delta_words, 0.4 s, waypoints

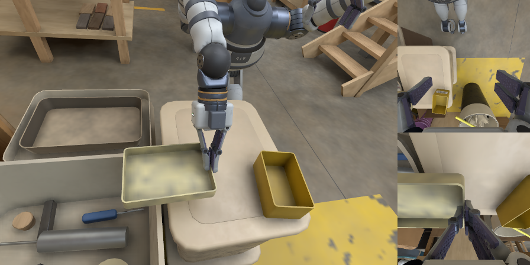R 78 412 286, 9 87 -48, 98 1 20, 2. L 385 185 626, 0 100 0, 98 0 18, 120. Camera 1251, 9 73 68, 99 -12 0

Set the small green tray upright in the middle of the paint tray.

R left 123 down 26 away 88 tipaway 1 close 2 L right 0 tipaway 0
